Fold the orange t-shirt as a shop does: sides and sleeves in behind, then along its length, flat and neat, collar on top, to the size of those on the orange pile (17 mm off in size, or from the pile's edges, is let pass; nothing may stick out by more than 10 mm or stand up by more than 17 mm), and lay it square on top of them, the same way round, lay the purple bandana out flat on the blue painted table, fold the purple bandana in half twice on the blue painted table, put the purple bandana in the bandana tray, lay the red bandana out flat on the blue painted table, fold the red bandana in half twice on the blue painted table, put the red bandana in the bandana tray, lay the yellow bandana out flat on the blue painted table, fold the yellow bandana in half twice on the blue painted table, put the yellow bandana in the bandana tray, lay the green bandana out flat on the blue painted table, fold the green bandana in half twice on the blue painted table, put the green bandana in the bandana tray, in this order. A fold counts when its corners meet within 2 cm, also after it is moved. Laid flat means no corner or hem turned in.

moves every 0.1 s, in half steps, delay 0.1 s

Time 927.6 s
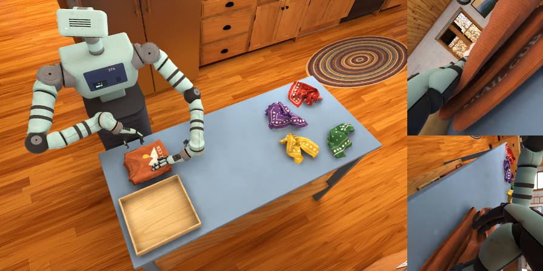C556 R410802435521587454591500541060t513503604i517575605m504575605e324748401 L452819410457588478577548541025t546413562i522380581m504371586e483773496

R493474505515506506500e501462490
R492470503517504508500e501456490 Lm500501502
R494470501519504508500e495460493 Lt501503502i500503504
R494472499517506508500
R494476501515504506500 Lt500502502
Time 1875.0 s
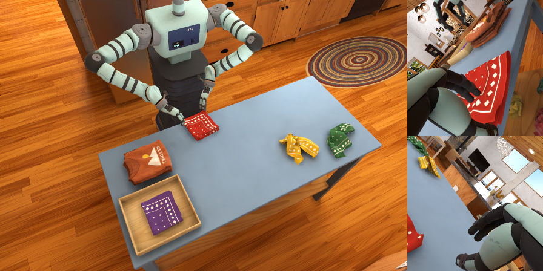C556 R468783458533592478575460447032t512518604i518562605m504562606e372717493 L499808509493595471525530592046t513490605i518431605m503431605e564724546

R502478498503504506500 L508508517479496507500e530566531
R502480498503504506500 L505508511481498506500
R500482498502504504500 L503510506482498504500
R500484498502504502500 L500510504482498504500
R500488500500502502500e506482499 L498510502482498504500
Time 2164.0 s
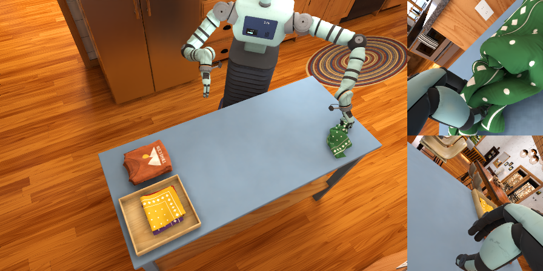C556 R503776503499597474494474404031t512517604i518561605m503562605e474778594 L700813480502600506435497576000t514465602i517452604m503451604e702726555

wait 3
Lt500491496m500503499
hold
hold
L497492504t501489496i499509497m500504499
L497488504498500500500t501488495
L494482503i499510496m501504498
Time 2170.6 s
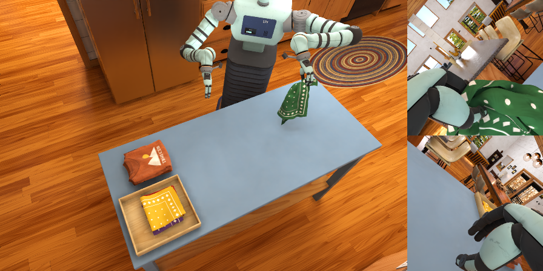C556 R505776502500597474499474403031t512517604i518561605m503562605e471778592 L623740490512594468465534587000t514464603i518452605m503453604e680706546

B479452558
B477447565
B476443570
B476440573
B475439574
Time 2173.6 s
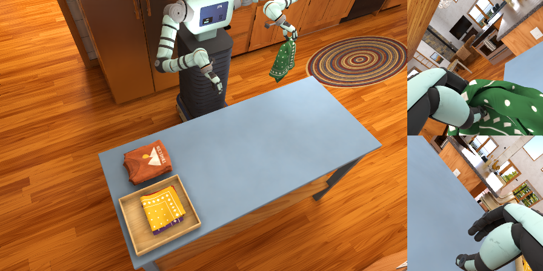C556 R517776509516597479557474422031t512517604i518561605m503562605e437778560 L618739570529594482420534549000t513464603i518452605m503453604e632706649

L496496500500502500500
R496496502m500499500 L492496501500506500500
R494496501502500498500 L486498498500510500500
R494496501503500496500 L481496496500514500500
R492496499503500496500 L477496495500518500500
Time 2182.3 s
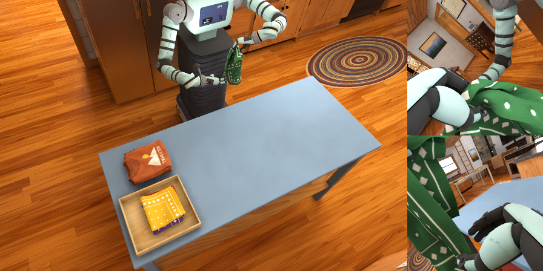C556 R524775537552531579584500445031t512517604i518561605m503561605e438787569 L542739545471596499596529500000t513464603i518452605m503453604e605729605

R510504519
R510504517
R510502515
R508500513
R507500511
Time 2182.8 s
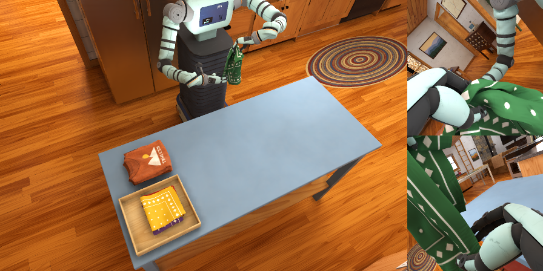C556 R526777541552531580584500445031t512517604i518561605m503561605e439789572 L542739545471596499596529500000t513464603i518452605m503453604e605729605

R505500509
R503498508
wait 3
Ri500499500
Rt501505499i500496499m500498499
Rt500502500i500498500m500498500
Rt501503500i500498500m500499500
Rt501508499i500495499m500497500
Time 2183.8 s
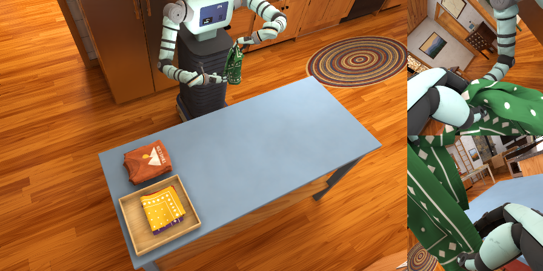C556 R527777542552531580584500445028t513519604i518559605m503560605e439789572 L542739545471596499596529500000t513464603i518452605m503453604e605729605

Rt500500501i500499500m500500501
Rt500506499i500496499m500497499
Rt499497501i500502501m500500501
Rt500499500m500499500
Rt500503499i500499500m500499500
Rt500501500i500498500m500497500
Rt500504499i500497499m500498499
Rt501509498i500494499m500496499
Rt500499500i500499500m500499500
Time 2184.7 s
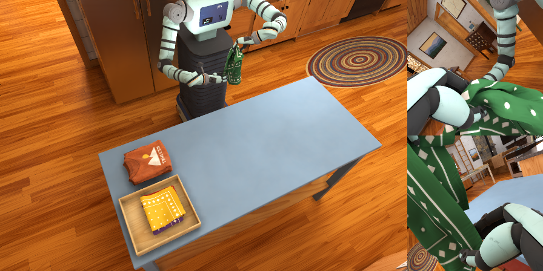C556 R527777542552531580584500445017t513525604i517555605m503555605e439789572 L542739545471596499596529500000t513464603i518452605m503453604e605729605

Rt500501500i500499500m500499500
Rt499496502i500501501m500499501
Rt500500501m500499500
Rt500507498i500495499m500497499
Rt500502500i500499500m500499500
Rt500506498i500496498m500497499
Rt500498502i500500501m500499501
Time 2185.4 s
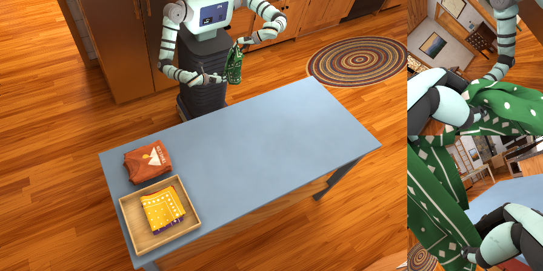C556 R527777542552531580584500445008t513530603i518550605m503552605e439789572 L542739545471596499596529500000t513464603i518452605m503453604e605729605

Rt500501501i500497501m500496501
Rt500501501i500499501m500496501
Rt500504500i500495500m500495500
Rt500505500i500494500m500494500
Rm500494500
Rt500504500i500494499m500495500
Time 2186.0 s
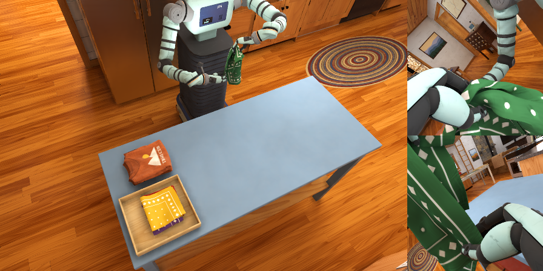C556 R527777542552531580584500445001t513533604i518546606m503546606e439789572 L542739545471596499596529500000t513464603i518452605m503453604e605729605

Rt500506500i500493498m500494499
Rt500507499
Ri499495498m500497498
Rt501515494i499490496m501494497
Rt502521491i498486494m501492496
Rt502522491i498485494
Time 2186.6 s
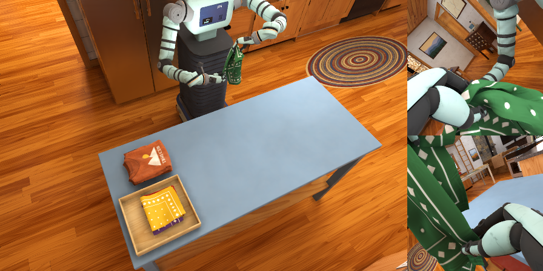C556 R527777542552531580584500445000t513533606i518544606m503541606e439789572 L542739545471596499596529500000t513464603i518452605m503453604e605729605

Rt502522491
Rt502522491m501493496
hold
Ri497487494
hold
hold
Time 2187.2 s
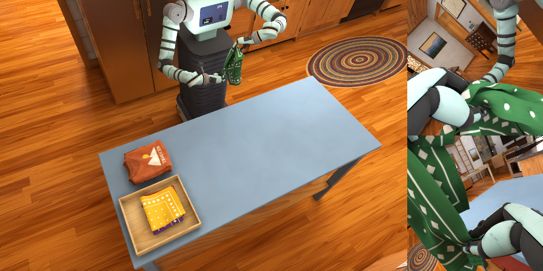C556 R527777542552531580584500445000t512534605i519541605m502539605e439789572 L542739545471596499596529500000t513464603i518452605m503453604e605729605

hold
hold
R498496502498502500500 L502498504500498500500
R498494500 L505498505500496500500
R496490499496502502500 L507498507500494500500t501487495
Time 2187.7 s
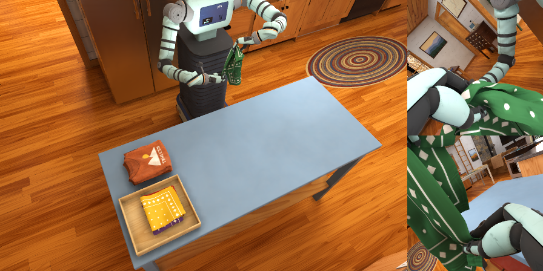C556 R527777542553531579583500445000t512535605i516543606m502539605e439789573 L542739545471596499596529501000t513464603i518452605m503453604e605729605

R496486497494504503500 L511500509500490502500
R493482495492506503500 L515500510500488502500
R491478493491506505500 L518502512500486500500
R491476491489506505500e497492490 L520502512500482500500
R491476491489508505500 L520502512500482500500
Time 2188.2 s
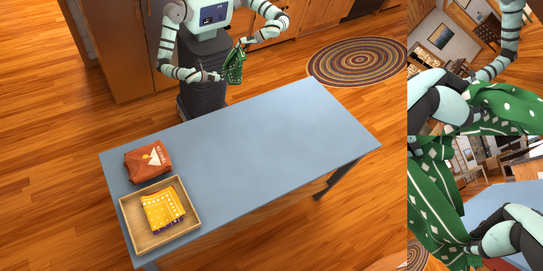C556 R525774540555538574581499441000t512535605i516543606m502539605e436787571 L546740547471596496595529512000t513464603i518452605m503453604e610731609

R491474491489508505500 L522502511500480500500
R489472491487508506500 L522504511500478500500
R491472491487508508500 L520506512500478500500
R493472491487508508500 L520506512502478500500
R493472493487508508500 L519504510502480500500
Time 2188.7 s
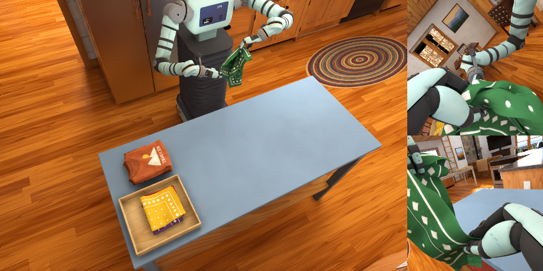C556 R523767536558550565576496435000t512535605i516543606m502539605e433784568 L552742549472596490590529532000t513464603i518452605m503453604e618733617

R495472495487510506500 L517504510500480500500
R497474494487510506500 L513506508500480500500e519496526
R500476496487508508500 L511504507500480502500
R500478498487510510500 L511504505500480502500
R502476498489510509500 L511508505502482504500
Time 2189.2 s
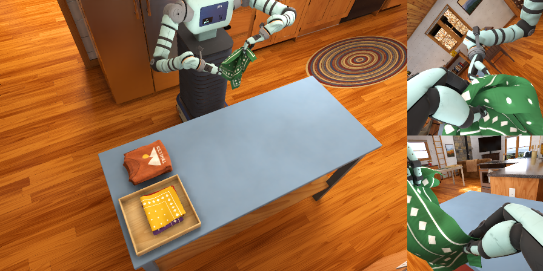C556 R522762534559562552570493429000t512535605i516543606m502539605e431779564 L556744550474596486582530549000t513464603i518452605m503453604e623732624

R504474498489512509500 L509508505505482505500
R504476498489512509500 L508508503505482505500
R502476498487512510500e504480481 L508510503504482503500
R502474498487514512500e505478479 L508510503504482503500
R504472500487514512500 L508510503505480505500
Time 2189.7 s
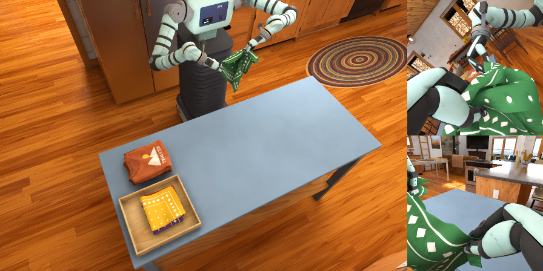C556 R523756532557573538562491422000t512535605i516543606m502539605e430773559 L559747550473595485571530564000t513464603i518452605m503453604e626733629

R504474500487514512500 L508512503505480505500
R504474500487514512500 L506514503502482504500
R502474498487514512500 L506512501502482504500
R502476500487514512500 L506512501505480505500
R502478500487514512500i500485493 L504514501505480505500
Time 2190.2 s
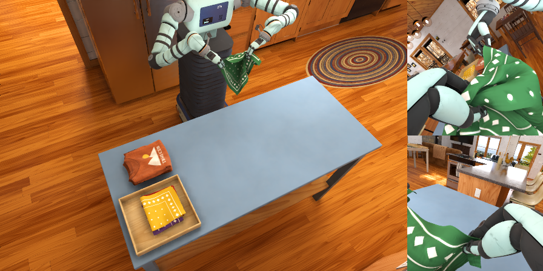C556 R523750530553582521552488416000t512535605i516543606m502539605e431764553 L561751550471594483556531577000t513464603i518452605m503453604e629733633

R502476502487514512500 L502514502505482505500
R502476502487512512500 L502512502505482505500
R502478502487512510500 L502512504504480503500
R500480504489512509500 L502512504502480504500
R500482504493512511500m502494497 L500512502503482508500
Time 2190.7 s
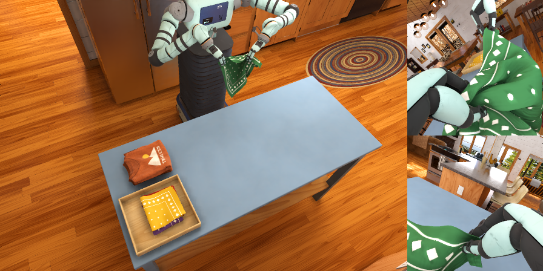C556 R524745530545589505543483411000t512535605i517543606m502539605e433754547 L562756550470594482539529587000t513464603i518452605m503453604e630733635

R502482504495514511500 L498512502503484510500
R505482505495516511500e522466483 L498514502501482512500
R505482507495516511500t502521492 L500516504501480512500
R507480507495514511500 L500516504503480512500
R507480507495514511500 L498516502503480512500
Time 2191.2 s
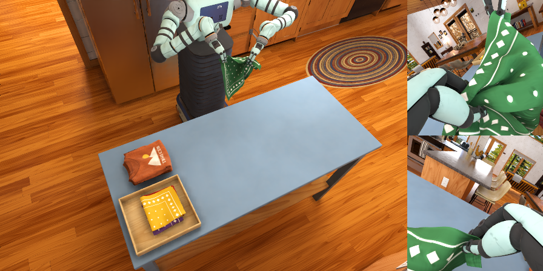C556 R525741530536593494532482407000t513536605i517544606m504539605e438743543 L562760550464591479520530593000t513464603i518452605m503453604e630737637

R507482507495516511500 L496516502501480512500
R507482507495516511500 L496514502501480512500
R509484507495514511500 L498514502503480512500
R509484507497512510500 L498516502503480512500
R507484507497510508500 L498514502501484510500
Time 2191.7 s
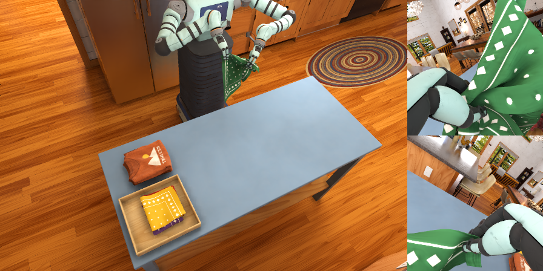C556 R527737531525596486520481404000t513536605i517544606m504539605e445729540 L561765550458587474498528596000t513464603i518452605m503453604e629745638

R507486507497510506500 L498510502501486508500
R505488507497510506500 L496508502501486508500
R503490506497508504500 L496506500501490506500
R502492504498504502500 L498504502500494504500
R502494502500502502500 L498502502500496502500
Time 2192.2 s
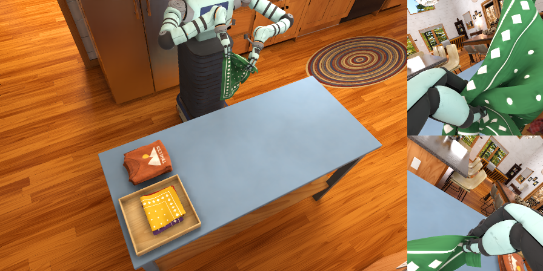C556 R528734532518597481513479403000t513536605i517544606m504539605e450719539 L561769550455584470484526595000t513464603i518452605m503453604e628751639

R500496502500502502500
L498498502500498500500
hold
hold
hold
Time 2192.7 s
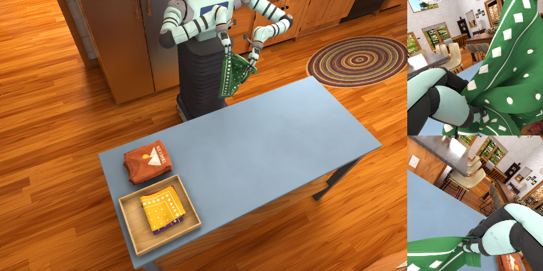C556 R529734532516597481512479403000t513536605i517544606m504539605e451717539 L561769550455584469482526595000t513464603i518452605m503453604e627752639

hold
R496498502 L498498500
L496498500
hold
hold
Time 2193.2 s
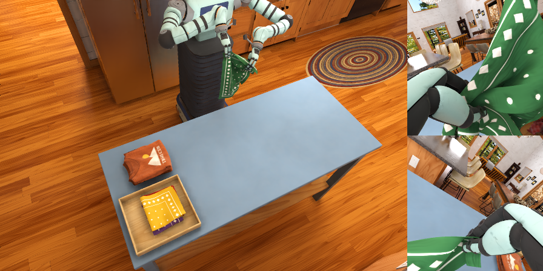C556 R528734532516597481512479403000t513536605i517544606m504539605e451717539 L560769550455584469482526595000t513464603i518452605m503453604e627752639

hold
hold
hold
hold
hold
hold
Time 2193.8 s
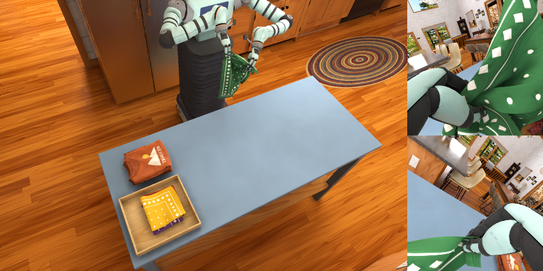C556 R528734532516597481512479403000t513536605i517544606m504539605e451717539 L560769550455584469482526595000t513464603i518452605m503453604e627752639

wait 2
Lt501490496i499508497m500502499
Lt500505500i500496500m500492501
Lt500523502i500481501m500479501
Lt500530502i500475501m500476501
Lt500527501i500479500
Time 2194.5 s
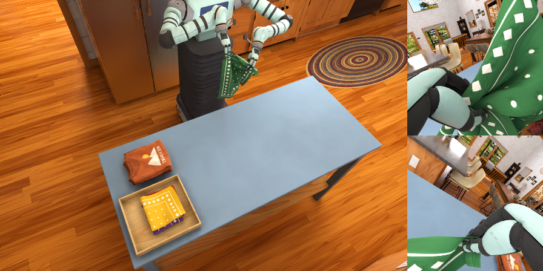C556 R528734532516597481512479403000t513536605i517544606m504539605e451717539 L560769550455584469482526595019t513474604i518443606m503441606e627752639

Lm500490499
Lt500506499
Lt500502500
hold
hold
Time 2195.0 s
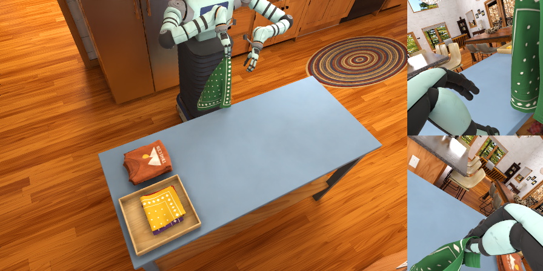C556 R528734532516597481512479403000t513536605i517544606m504539605e451717539 L560769550455584469482526595055t513495604i518427605m503427605e627752639

hold
hold
hold
hold
hold
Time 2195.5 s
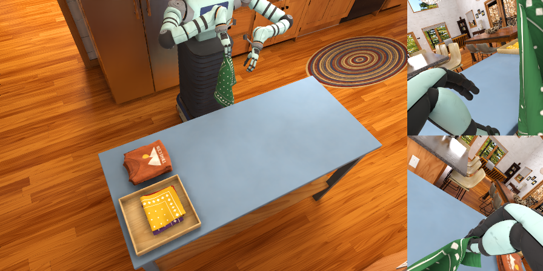C556 R528734532516597481512479403000t513536605i517544606m504539605e451717539 L560769550455584469482526595055t513495605i518427605m503427605e627752639

hold
hold
hold
hold
hold
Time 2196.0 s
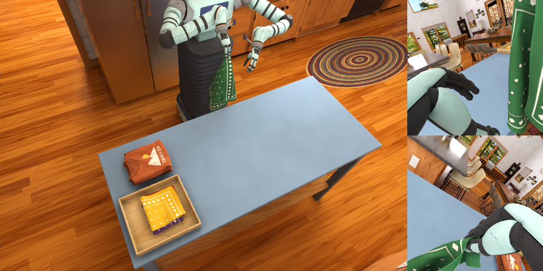C556 R528734532516597481512479403000t513536605i517544606m504539605e451717539 L560769550455584469482526595055t513495605i518427605m503427605e627752639

hold
hold
L500496502
L502496504500500502500
L509494507500498504500
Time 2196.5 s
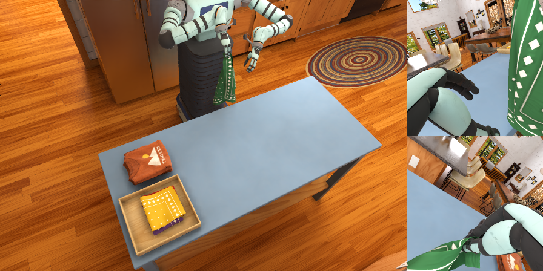C556 R528734532516597481512479403000t513536605i517544606m504539605e451717539 L561769550455583469482526595055t513495605i518427605m503427605e627752639

L516492512500496504500
L520492516499494506500
L527492519499492508500
L529490521499490508500
L531490522499490508500
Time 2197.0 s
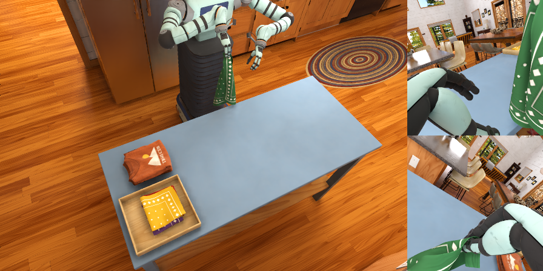C556 R528734532516597481512479403000t513536605i517544606m504539605e451717539 L566768553451581466475525594055t513495605i518427605m503427605e630752645

L533490522499490508500
L533490522499490510500
L533490520499490510500
L529490521499492508500
L527490519501492508500
